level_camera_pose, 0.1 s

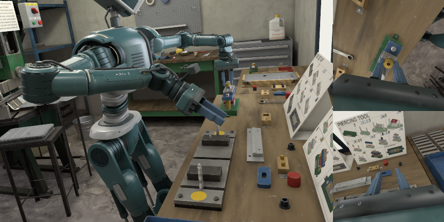R 117 279 753, 77 59 -23, -29 1 -96, 38. L 269 348 1420, 2 100 -1, -100 2 4, 26. Base. Camera 502, -4 31 95, 99 12 0
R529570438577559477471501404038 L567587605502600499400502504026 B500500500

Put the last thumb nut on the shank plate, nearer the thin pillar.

L567587605501600500400501503000
